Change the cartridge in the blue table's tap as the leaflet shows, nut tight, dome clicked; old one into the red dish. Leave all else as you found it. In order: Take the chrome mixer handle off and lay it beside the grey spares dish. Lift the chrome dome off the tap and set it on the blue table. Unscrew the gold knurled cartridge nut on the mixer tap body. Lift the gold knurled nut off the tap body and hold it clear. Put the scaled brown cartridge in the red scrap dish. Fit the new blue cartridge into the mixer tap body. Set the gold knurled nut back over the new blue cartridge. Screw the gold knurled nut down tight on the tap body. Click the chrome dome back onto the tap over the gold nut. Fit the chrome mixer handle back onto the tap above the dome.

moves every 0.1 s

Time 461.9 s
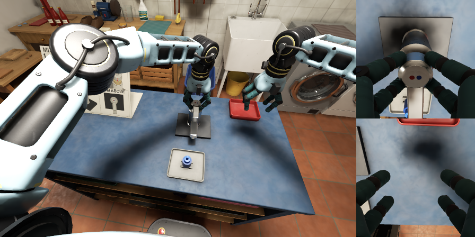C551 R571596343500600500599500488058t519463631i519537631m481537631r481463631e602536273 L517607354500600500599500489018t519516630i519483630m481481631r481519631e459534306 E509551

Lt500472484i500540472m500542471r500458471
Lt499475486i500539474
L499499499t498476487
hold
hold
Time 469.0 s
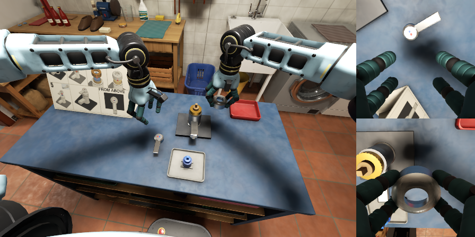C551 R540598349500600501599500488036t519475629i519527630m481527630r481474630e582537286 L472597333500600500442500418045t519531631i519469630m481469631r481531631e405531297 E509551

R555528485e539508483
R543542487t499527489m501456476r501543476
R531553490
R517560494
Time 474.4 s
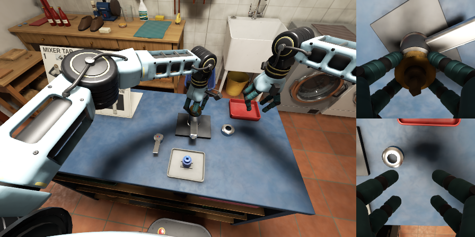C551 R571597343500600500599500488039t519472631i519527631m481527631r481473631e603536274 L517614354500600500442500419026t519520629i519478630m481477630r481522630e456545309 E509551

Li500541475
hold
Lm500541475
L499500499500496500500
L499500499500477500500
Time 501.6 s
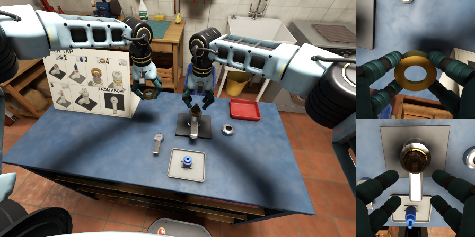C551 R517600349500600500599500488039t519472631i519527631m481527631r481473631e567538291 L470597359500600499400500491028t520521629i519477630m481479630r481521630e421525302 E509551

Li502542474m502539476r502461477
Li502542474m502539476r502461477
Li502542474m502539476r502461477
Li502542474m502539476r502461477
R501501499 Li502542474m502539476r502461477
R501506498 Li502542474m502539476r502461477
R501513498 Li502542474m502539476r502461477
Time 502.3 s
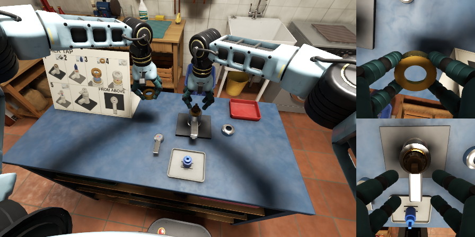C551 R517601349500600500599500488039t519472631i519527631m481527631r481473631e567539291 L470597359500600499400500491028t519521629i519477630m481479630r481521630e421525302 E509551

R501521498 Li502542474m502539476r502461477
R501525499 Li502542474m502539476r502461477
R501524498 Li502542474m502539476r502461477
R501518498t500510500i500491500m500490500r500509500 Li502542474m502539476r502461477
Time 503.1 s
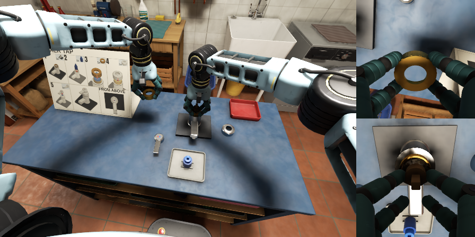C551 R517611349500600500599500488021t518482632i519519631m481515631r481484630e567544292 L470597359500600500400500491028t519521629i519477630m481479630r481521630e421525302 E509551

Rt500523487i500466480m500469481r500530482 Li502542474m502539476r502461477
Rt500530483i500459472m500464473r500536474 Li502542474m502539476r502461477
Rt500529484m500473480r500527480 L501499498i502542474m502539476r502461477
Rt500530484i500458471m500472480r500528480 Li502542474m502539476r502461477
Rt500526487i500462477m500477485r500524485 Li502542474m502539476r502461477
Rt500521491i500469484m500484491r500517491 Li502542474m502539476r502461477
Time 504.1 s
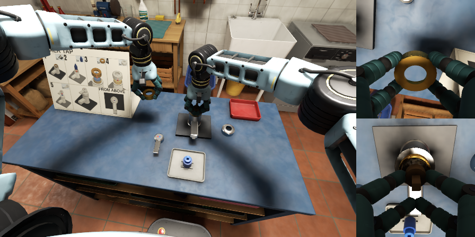C551 R517610349500600500599500489019t519483630i519518631m481505627r481494627e567544291 L470597359500600499400500491028t519521629i519477630m481479630r481521630e421525302 E509551

R501474498 Li502542474m502539476r502461477
R501465498 Li502542473m502539475r502461476
R501455498e495479498 Li502542473m502539475r502461476
R500446499 Li502542474m502539476r502461477
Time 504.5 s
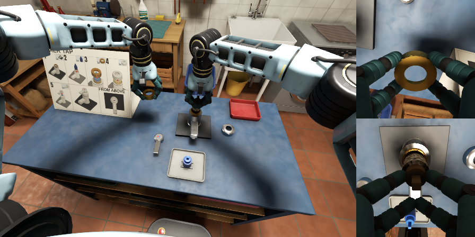C551 R517598349500600500599500488019t518483630i519518631m481505627r481494627e567539291 L470597358500600499400500491028t519521629i519477630m481479630r481521630e421525302 E509551

R500449499t500516494i500476489m500490494r500510495 Li502542474m502539476r502461477
R500460498t500517493i500474487m500487493r500513493 Li502542474m502539476r502461477
R501476498t500520491i500469484m500483490r500517490 Li502542474m502539476r502461477
R501488498t500519492i500471485m500485491r500515491 Li502542474m502539476r502461477
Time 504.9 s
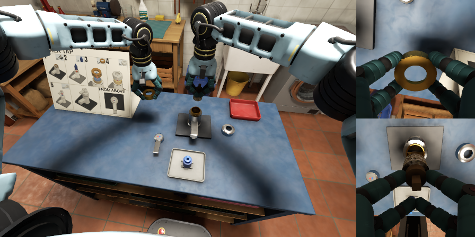C551 R517586349500600500599500488019t518483630i519518631m481505626r481494627e566532289 L470597359500600499400500491028t519521629i519477630m481479630r481521630e421525302 E509551

Rt500514495i500478490m500492496r500508496 Li502542474m502539476r502461477
Li502542474m502539476r502461477
Li502542474m502539476r502461477
Li502542474m502539476r502461477
Li502542474m502539476r502461477 B499500503
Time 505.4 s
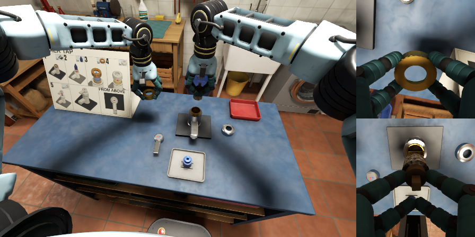C551 R517585349500600500599500488019t518483630i519518631m481505627r481494627e565532289 L470597359500600499400500491028t519521629i519477630m481479630r481521630e421525302 E509551

Li502542474m502539476r502461477 B497500513
Li502542474m502539476r502461477 B493500529
Li502542474m502539476r502461477 B489500545
Li502542474m502539476r502461477 B485500558
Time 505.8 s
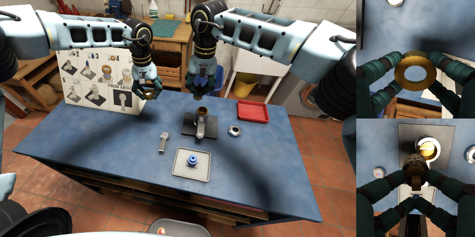C551 R517585349500600500599500488019t518483630i519518631m481505627r481494627e565532288 L470597358500600499400500491028t519521629i519477630m481479630r481521630e420524301 E509551

Li502542474m502539476r502461477 B483499567
Li502542474m502539476r502461477 B482499570
Li502542474m502539476r502461477 B483499569
Li502542474m502539476r502461477 B485500562
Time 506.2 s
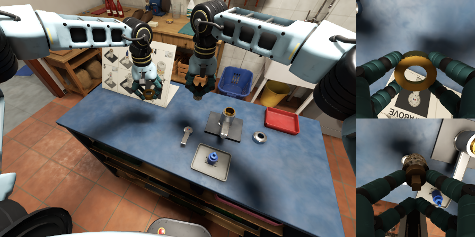C551 R517585349500600500599500488019t518483630i519518631m481505627r481494627e566532289 L470597359500600500400500491028t519521629i519477630m481479630r481521630e421525302 E509551

Li502542474m502539476r502461477 B487500552
Li502542474m502539476r503461477 B491500537
Li502542474m502539476r503461477 B495500520
Li502542474m503539476r503461477
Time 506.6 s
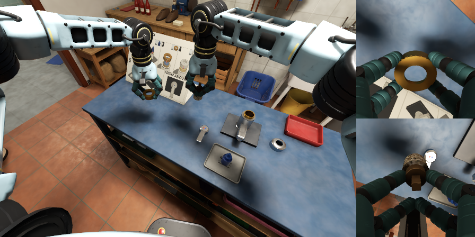C551 R518585350500600500599500488019t518483630i519518631m481505627r481494627e566532290 L471597359500600500400500491028t519521629i519477630m481479630r481521630e421525302 E509551

Li502542474m503539476r503461477
Li502542474m503539476r503461477
Li502542474m503539476r503461477
Li503542474m503539476r503461477
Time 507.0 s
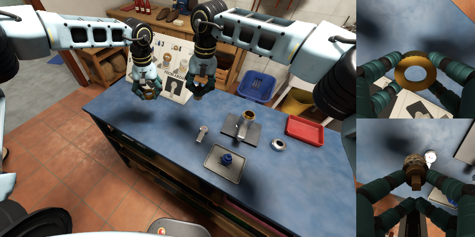C551 R517585349500600500599500488019t518483630i519518631m481505627r481494627e565532289 L470597358500600499400500491028t519521629i519477630m481479630r481521630e421525302 E509551

Li503542474m503539476r503461477
Li503542474m503539476r503461477
Li503542474m503539476r503461477
Li503542474m503539476r503461477
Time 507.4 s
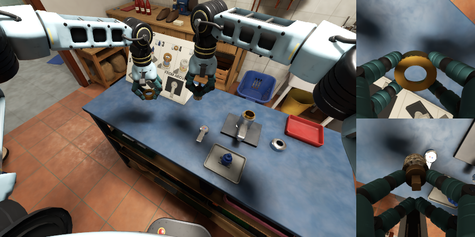C551 R517585349500600500599500488019t518483630i519518631m481505627r481494627e565532289 L470597359500600499400500491028t519521629i519477630m481479630r481521630e421525302 E509551

Li503542474m503539476r503461477
Li503542474m503539476r503461477
Li503542474m503539476r503461477
Li503542474m503539476r503461477 B500500501
Li503542474m503539476r503461477 B499500510
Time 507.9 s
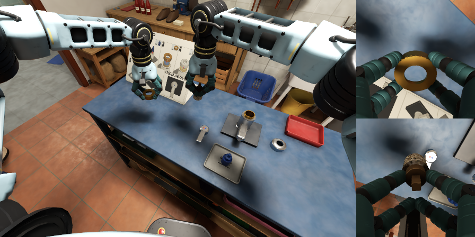C551 R517585349500600500599500488019t518483630i519518631m481505627r481494627e566532289 L470597359500600499400500491028t519521629i519477630m481479630r481521630e421525302 E509551

Li503542474m503539476r503461477 B498500525
Ri500477489 Li503542474m503539476r503461477 B497499542
Li503542474m503539476r503461477 B496499555
Li503542474m503539476r503461477 B495499565
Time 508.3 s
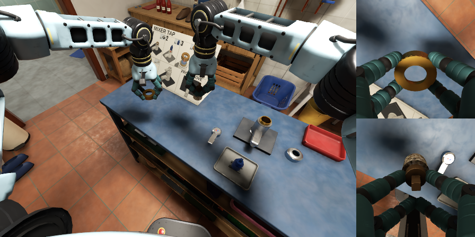C551 R517585349500600500599500488019t518483630i519518630m481505627r481494627e567532288 L470597358500600499400500491028t519521629i519477630m481479630r481521630e423524304 E509551

Li503542474m503539476r503461477 B495500570
Li503542474m503539476r503461477 B495499570
Li503542474m503539476r503461477 B495499565
Li503542474m503539476r503461477 B496499556
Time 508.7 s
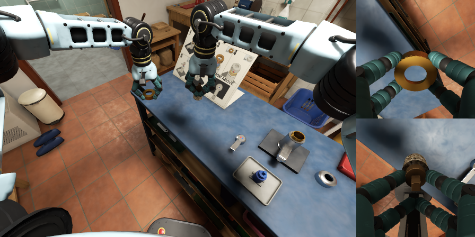C551 R517585349500600500599500488019t518483630i519518630m481505627r481494627e567532288 L470597358500600499400500491028t519521629i519477630m481479630r481521630e423525304 E509551

Li503542474m503539476r503461477 B497500542
Li503542474m503539476r503461477 B498500526
Li503542474m503539476r503461477
Li503542474m503539476r503461477
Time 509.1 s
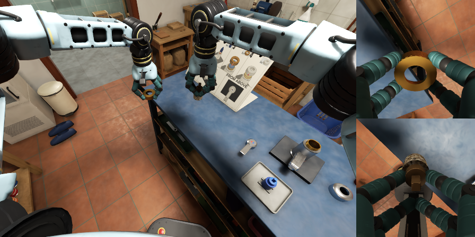C551 R518585349500600500599500488019t518483630i519518630m481505627r481494627e566532289 L471597359500600499400500491028t519521629i519477630m481479630r481521630e421525302 E509551

Li503542474m503539476r503461477
Li503542474m503539476r503461477
Li503542474m503539476r503461477
Li503542474m503539476r503461477
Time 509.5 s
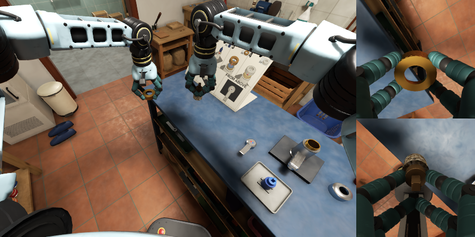C551 R517585349500600500599500488019t518483630i519518630m481505627r481494627e565532289 L470597359500600499400500491028t519521629i519477630m481479630r481521630e421525302 E509551

Li503542474m503539476r503461477
Li503542474m503539476r503461477
Li503542474m503539476r503461477
Li503542474m503539476r503461477
Li503542474m503539476r503461477
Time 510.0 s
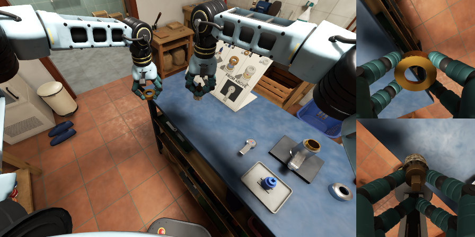C551 R517585349500600500599500488019t518483630i519518630m481505627r481494627e565532289 L470597359500600499400500491028t519521629i519477630m481479630r481521630e421525302 E509551

Li503542474m503539476r503461477
Li503542474m503539476r503461477
Li503542474m503539476r503461477 E490499
Li503542474m503539476r503461477 E468495
Li503542474m503539476r503461477 E437490
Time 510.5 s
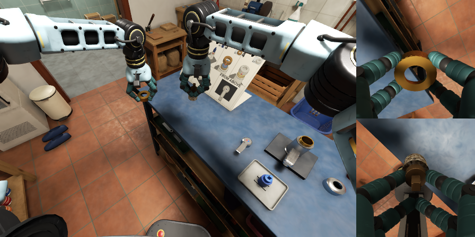C550 R509585350500600500600500495019t518483630i519518630m481505627r481494627e561532293 L462597356500600499401500485028t519521629i519477630m481479630r481521630e416525297 E505550

Li503542474m503539476r503461477 E404485
Li503542474m503539476r503461477 E375480
Li503542474m503539476r503461477 E355477
Rm500492496r500508496 Li503542474m503539476r503461477 E344475
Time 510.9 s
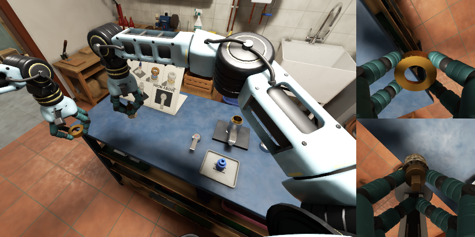C546 R448587338500600500589500545019t518483630i519518630m481505627r481494627e521534315 L404599320500600499422500438028t519521629i519477630m481479630r481521630e394527246 E476546

Rm500493496r500507496 Li503542473m503539475r503461476 E345475
Rt500513496i500477489 Li503542473m503539475r503461476 E357477
Li503542474m503539476r503461477 E380481
Li503542474m503539476r503461477 E411486
